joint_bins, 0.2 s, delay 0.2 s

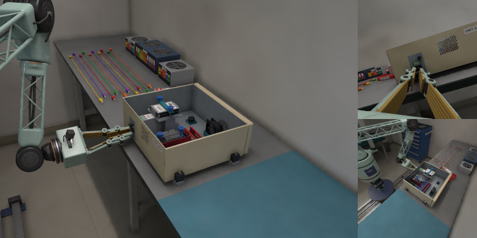R joints -58 77 133 -119 105 51, 606 381 844, 100 0 0, 0 -91 -42, 13. Torso joints 149. Base. Camera 282 -554 1512, 44 73 -52, 87 -49 5

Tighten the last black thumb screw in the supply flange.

128 128 128 127 129 131 12 128 128 128 128
